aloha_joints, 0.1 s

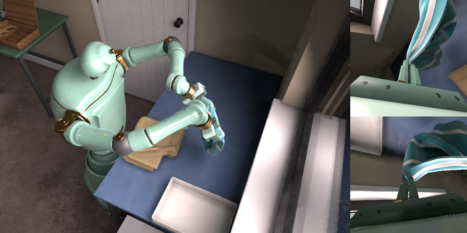R joints 117 14 -88 55 -114 90 -10, 688 -77 375, 45 23 -86, -44 90 1, 4. L joints 123 16 -95 90 109 -120 46, 600 97 373, 64 30 -71, -64 -30 -71, 5. Torso joints 299. Base. Camera 734 -777 1338, -20 60 -77, 95 32 0
[2.144, 0.285, -1.665, 1.575, 1.903, -2.091, 0.797, 0.05, 2.035, 0.246, -1.530, 0.957, -1.998, 1.579, -0.177, 0.04, 0.299, 0.000, 0.000, 0.000]

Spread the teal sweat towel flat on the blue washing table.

[2.200, 0.255, -1.661, 1.512, 1.977, -2.129, 0.795, 0.04, 2.071, 0.235, -1.515, 0.910, -1.979, 1.586, -0.238, 0.00, 0.299, 0.000, 0.000, 0.000]
